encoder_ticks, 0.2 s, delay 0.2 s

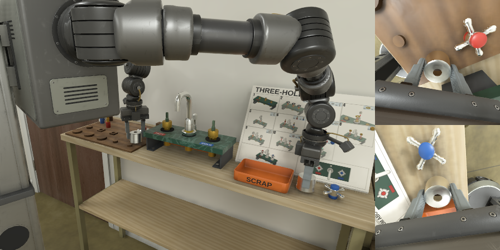R joints 92 38 -126 66 -58 15 12, 594 -439 31, -1 0 -100, -94 -34 1, 50. L joints 90 28 -121 125 -64 -17 72, 385 208 33, 0 0 -100, 94 -35 0, 51. Torso joints 759. Base. Camera -148 -742 434, 62 72 -31, 76 -65 1
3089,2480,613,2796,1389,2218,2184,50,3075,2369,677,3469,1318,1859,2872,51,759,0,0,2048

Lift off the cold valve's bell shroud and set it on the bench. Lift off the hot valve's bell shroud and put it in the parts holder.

3072,2478,616,2790,1404,2209,2185,71,3065,2369,674,3458,1323,1854,2862,71,760,0,0,2048
